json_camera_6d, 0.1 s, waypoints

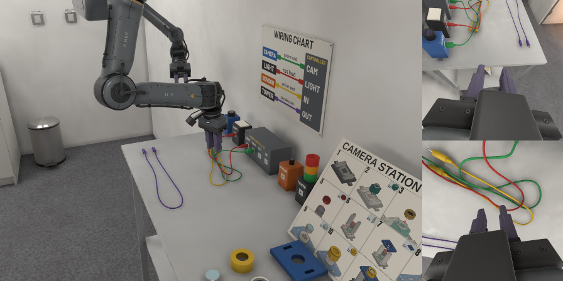R 12 21 1375, 7 87 48, 74 28 -62, 26. L -131 -239 1716, 12 86 -50, -99 7 -12, 30. Base. Camera 685, -1 -91 -42
{"right": {"position": [0.012, 0.021, 1.375], "rotation": [0.674, -0.399, 0.622, 0.735, 0.279, -0.618], "gripper": 0.026}, "left": {"position": [-0.131, -0.239, 1.716], "rotation": [0.066, -0.512, -0.857, -0.991, 0.067, -0.117], "gripper": 0.030}, "base": [0.000, 0.000, 0.000]}

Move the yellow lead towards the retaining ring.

{"right": {"position": [0.020, 0.058, 1.308], "rotation": [0.914, -0.213, 0.346, 0.403, 0.378, -0.833], "gripper": 0.026}, "left": {"position": [-0.130, -0.239, 1.716], "rotation": [0.061, -0.514, -0.855, -0.992, 0.067, -0.111], "gripper": 0.030}, "base": [0.000, 0.000, 0.001]}
